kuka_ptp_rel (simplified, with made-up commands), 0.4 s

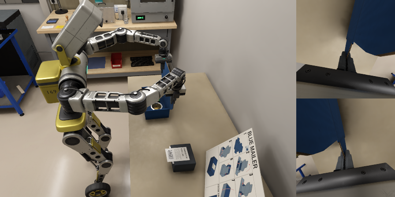R joints 94 23 -95 62 100 -85 -48, 566 -134 183, -1 10 -99, 100 -6 -2, 2. L joints 97 23 -103 53 107 -84 -65, 587 180 185, -2 -10 -99, -100 6 1, 2. Torso joints 445. Base. Camera 267 -887 945, 15 72 -68, 98 -20 0

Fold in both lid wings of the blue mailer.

R: PTP_REL {A1 0.61, A2 2.46, A3 -0.32, A4 6.22, A5 -0.98, A6 1.59, A7 17.52}
R: GRIP(0.0)
L: PTP_REL {A1 2.42, A2 3.13, A3 -3.22, A4 7.61, A5 1.21, A6 3.48, A7 17.56}
L: GRIP(0.1)
